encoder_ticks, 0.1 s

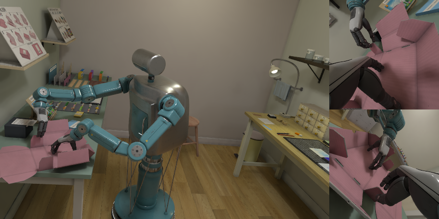R joints 82 11 -38 38 79 -79 -82, 685 -118 879, 23 9 -97, 0 100 9, 24, tips 16 28 125, 21 66 125, 4 67 125. L joints 57 13 -43 87 39 -73 0, 589 25 815, 3 -1 -100, -71 70 -3, 96, tips 15 12 122, 21 -105 124, 4 -105 125. Torso joints 221. Base. Camera 912 1225 1570, -57 -74 -34, -81 56 16
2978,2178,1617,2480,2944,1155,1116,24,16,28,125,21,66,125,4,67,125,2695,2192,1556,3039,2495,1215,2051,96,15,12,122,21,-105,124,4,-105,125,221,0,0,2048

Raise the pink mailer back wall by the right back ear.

2994,2151,1622,2395,2948,1167,1058,15,16,33,125,21,61,125,4,62,125,2692,2189,1550,3018,2498,1219,2042,87,15,7,123,21,-105,124,5,-102,127,220,0,0,2048
